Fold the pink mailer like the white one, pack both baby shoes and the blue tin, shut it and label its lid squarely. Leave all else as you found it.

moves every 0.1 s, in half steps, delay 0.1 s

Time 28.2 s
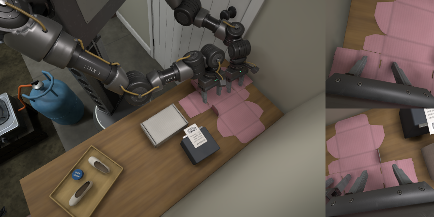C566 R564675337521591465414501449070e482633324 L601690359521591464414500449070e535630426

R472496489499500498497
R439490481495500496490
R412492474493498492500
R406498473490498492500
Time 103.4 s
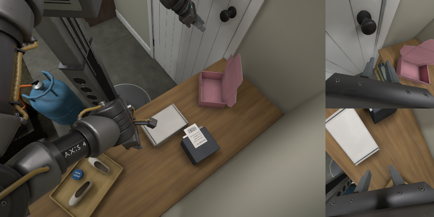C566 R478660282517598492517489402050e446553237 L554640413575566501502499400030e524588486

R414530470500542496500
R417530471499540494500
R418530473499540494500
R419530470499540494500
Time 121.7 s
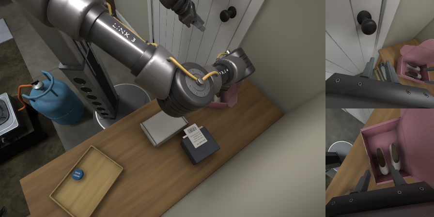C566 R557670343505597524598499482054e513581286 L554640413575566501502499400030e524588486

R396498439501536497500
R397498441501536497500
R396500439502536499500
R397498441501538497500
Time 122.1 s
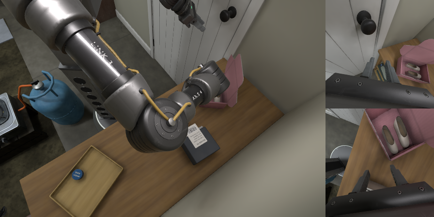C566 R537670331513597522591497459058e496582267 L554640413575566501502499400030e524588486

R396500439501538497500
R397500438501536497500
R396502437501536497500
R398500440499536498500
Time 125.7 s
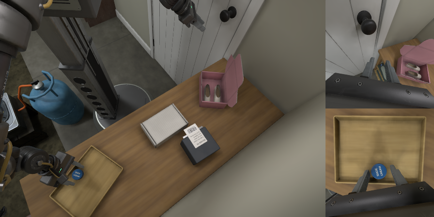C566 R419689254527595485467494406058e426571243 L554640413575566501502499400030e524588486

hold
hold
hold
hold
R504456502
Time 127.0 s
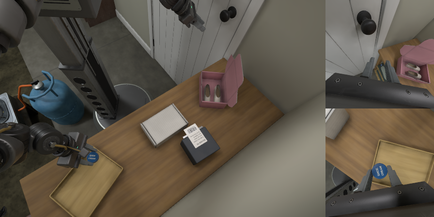C566 R443669273530595492495493400041e433556238 L554640413575566501502499400030e524588486

R598494574498466501500
R598498574500466500500
R598500574500466500500
R597500575500466500500
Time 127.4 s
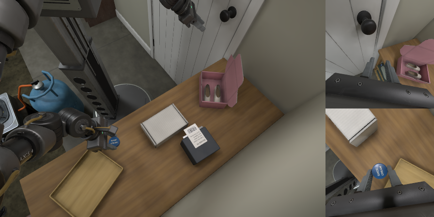C566 R463669288531595498518492402041e437560239 L554640413575566501502499400030e524588486

R596500573499466498500
R596500573499466498500e552544513
R596500573500468500500
R597498572498468501500
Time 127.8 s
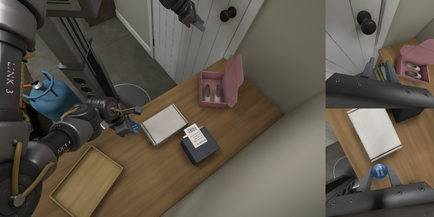C566 R482669302532595505540491409041e446569241 L554640413575566501502499400030e524588486

R597500572498466501500
R597500572497466499500
R595500571498466501500
R593500572498466501500
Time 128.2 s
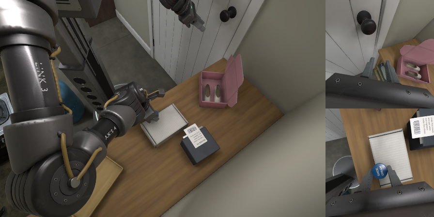C566 R501669316531595510560489420041e464579248 L554640413575566501502499400030e524588486

R594500574500466500500
R593500572499466498500
R596500573499466498500e598518562
R593500572497466499500
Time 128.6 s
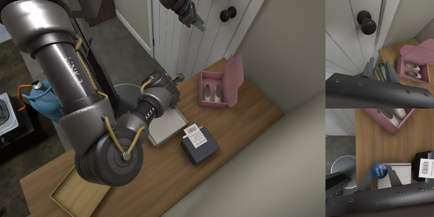C566 R520669331528594517577489437041e484585260 L554640413575566501502499400030e524588486

R593498572497466499500
R596498573499466498500
R596498573499466498500
R595500571499468498500
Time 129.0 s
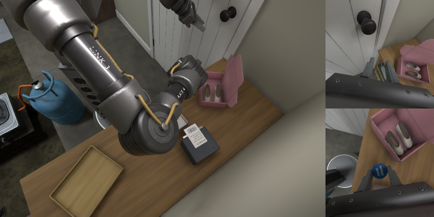C566 R539669346524594522589487456041e500586274 L554640413575566501502499400030e524588486

R593502572500468500500
R596506573499466498500
R592508571499466498500e565486592
R586516565501470497500e556490592
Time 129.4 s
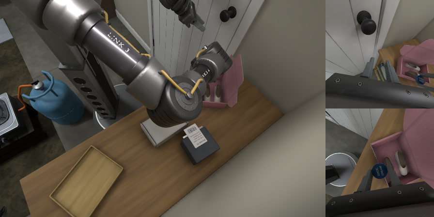C566 R557670360519594527597487478041e514586291 L554640413575566501502499400030e524588486

R578530556501474497500e548494595
R555560532499484498500
R536580513
R516582500
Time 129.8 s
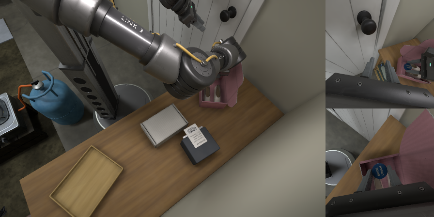C566 R570680368516594529599486491041e520587308 L554640413575566501502499400030e524588486

R509562495501502497511
R504536495
R501514497500500500500
hold
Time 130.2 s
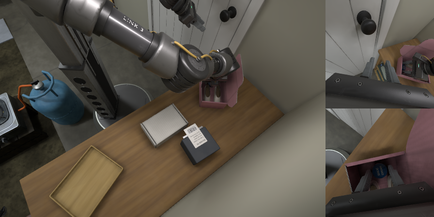C566 R571689368517594529599486490052e519591314 L554640413575566501502499400030e524588486

hold
hold
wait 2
R497500499
hold
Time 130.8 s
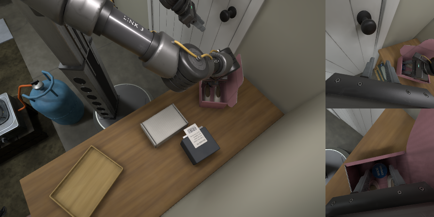C566 R571689368516594529599486491052e519591314 L554640413575566501502499400030e524588486

hold
hold
R495454499
R488410496500502500500
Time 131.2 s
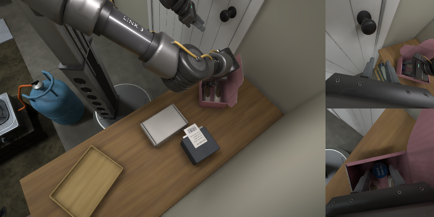C566 R570687368516594529599486491052e519590312 L554640413575566501502499400030e524588486

R484392482504506500500
R480414463505512501500
R483444445510522501500
R487468436514530501500
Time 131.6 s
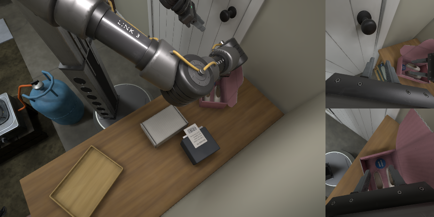C566 R567669361519593531597486482052e517584295 L554640413575566501502499400030e524588486

R486484431518536503500e452500417
R488484430518538503500
R488484430517538501500
R486484431517538501500
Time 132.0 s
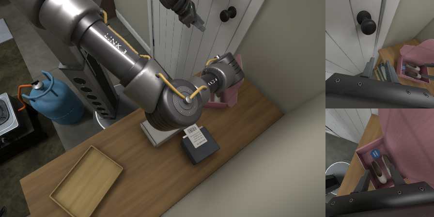C566 R565666347526590536590491456052e507584279 L554640413575566501502499400030e524588486

R486484431517538501500 L500500500
R489486432517536501500 L502502499500502500500
R495488438516532500500 L510508489501508502500
R502490450513528499496 L518514480501516502500
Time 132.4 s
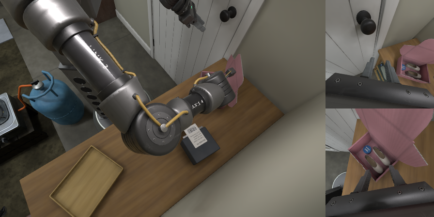C566 R563663334535586538576498435052e495584268 L555641412575566499500500400030e523589486

R510494463510522497500 L528522469500524504500
R516498476507516496500 L537526464500528504500
R519498481506512494500 L542530465500532504505
R517498482506510494500 L545530463501534502500
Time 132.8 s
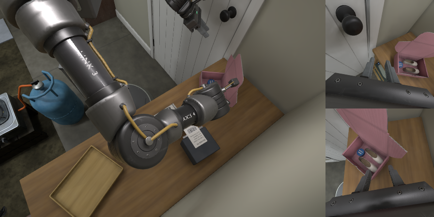C566 R566662328542582539568500426048e491585264 L561646405571569487482500402030e506608488

R518498480506512494493 L545532463501536502500
R523498479506512494500 L548534455500538504500
R525498480508514493500 L549538454501540506506e485522453
R525500480508514493500 L550540451501542506500e520498455
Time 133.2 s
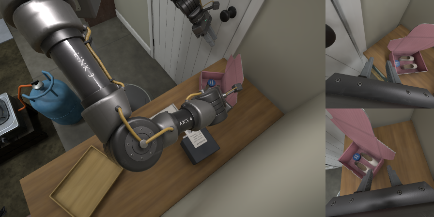C566 R570662324548579538561501421041e489586263 L570653397564571471458500409041e494619479

R524500478506514494500 L550540451501542506500
R524496478505512492500 L547538450500542507500
R521496480505512492500 L543534455500538507500
R513500487504508495500 L526520473500524504500
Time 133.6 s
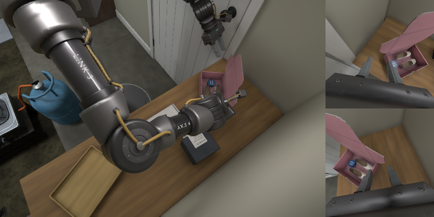C566 R575661320555575537554502416041e487587263 L580660388551574455435498424041e503615470

L509506488
L500498500500502500500
hold
R498498501
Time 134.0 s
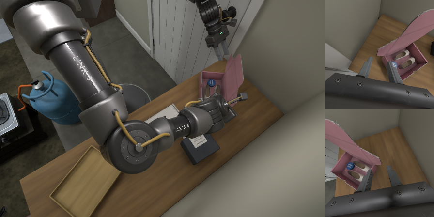C566 R575661320556574537553502415041e486587263 L581661387548574453432498427041e505613469

hold
hold
L500502500
hold
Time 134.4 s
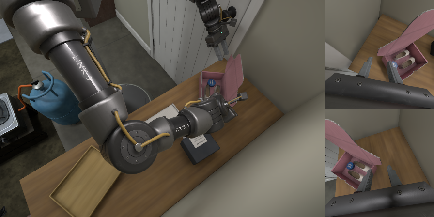C566 R575662319556574537553502415041e486587263 L581661387548574453432498427041e505613469

hold
hold
hold
hold
Re493514504
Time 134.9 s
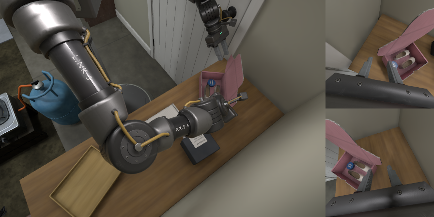C566 R575661319556574537553502415041e486587263 L581661387548574453432498427041e505613469

Re481532511
Re474546518
Re474548523
Re474550527
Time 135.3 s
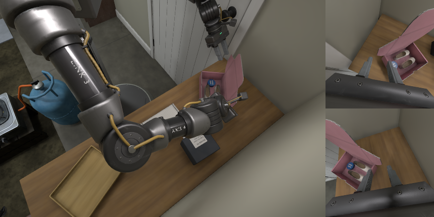C566 R575661320556574537553502415041e482595266 L581661387548574453432498427041e505613469

R500500500e476548531
Re478550537
Re480548540
Re483548545
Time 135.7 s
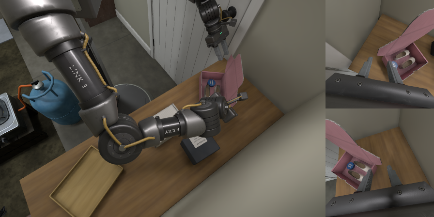C566 R575661320556574537553502415041e478604273 L581661387548574453432498427041e505613469

Re485548549
Re488546554
Re490544557
Re494540560
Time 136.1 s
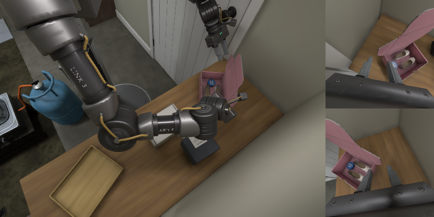C566 R575661319556574537553502415041e475613283 L581661387548574453432498427041e505613469

Re498538562
Re502534564
Re505532570
Re506526569
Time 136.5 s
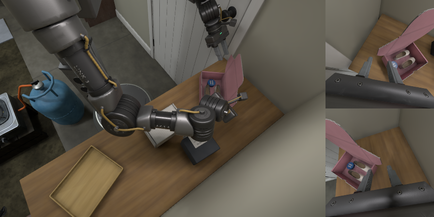C566 R575661319556574537553502415041e475620296 L581661387548574453432498427041e505613469

hold
Re504506521
hold
hold
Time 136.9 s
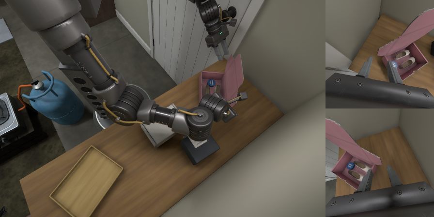C566 R575662320556574537553502415041e476622302 L581661387548574453432498427041e505613469

hold
R502500503500500500496 L502500499500500500496
R516500511 L514500489
R531500521 L527500475
R542500526 L535500465
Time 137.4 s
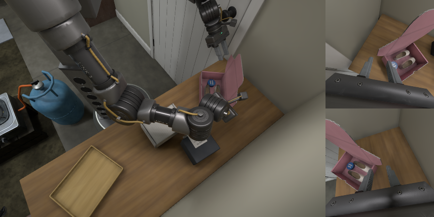C566 R577661321556574537553502415037e478621303 L583661385548574453432498427037e507612466

R538502524500500500494 L534500468500500500494
R519500516498506504500 L515498479502494503500
R499498510495514508494 L495496491506486506493
R484496508495518510500 L481496500508480509500
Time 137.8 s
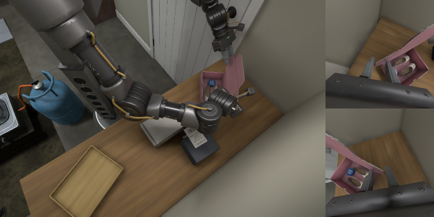C566 R583662325556575535551502414026e482621306 L588662380548575455433498425026e510610459

R480496510495520510494 L480496498508480509494
R482498509493520511500 L481498495509478511500
R485500509494522513495 L481500493509478511496
R483498510495522515500 L480498491508478514500
